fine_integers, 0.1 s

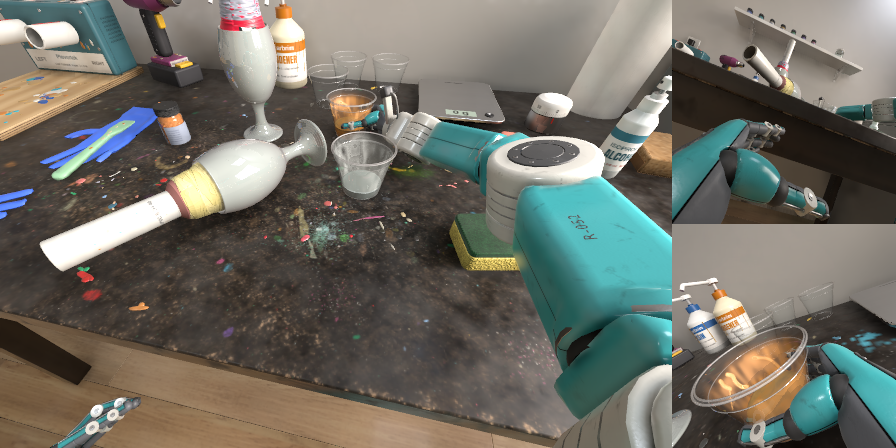R 569 -359 793, 81 54 -24, 55 -83 0, 63, tips 10 -9 80, 14 67 82, 2 62 83, -8 62 80, -18 61 71. L 289 98 691, -28 -96 -5, -89 28 -36, 63, tips 10 8 81, 14 -69 82, 3 -70 83, -8 -70 80, -19 -69 68. Head -33 45. Camera 149 -45 1032, 59 -39 -71, -55 -84 0
56926,-35894,79311,-21299,-6415,-16697,6340,1024,-891,8014,1384,6748,8240,248,6238,8297,-818,6186,8012,-1803,6147,7113,28938,9841,69075,7857,-15921,12484,6340,994,757,8135,1394,-6941,8211,261,-6972,8270,-830,-7024,8021,-1857,-6865,6761,-5804,7798

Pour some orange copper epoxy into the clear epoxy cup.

56928,-35890,79304,-21303,-6409,-16690,4654,904,283,8304,1382,5545,8322,250,4770,8090,-819,5319,8012,-1802,5425,7220,28947,9845,69066,7851,-15925,12493,6340,994,756,8135,1394,-6941,8211,261,-6972,8271,-831,-7024,8021,-1857,-6865,6761,-5804,7800
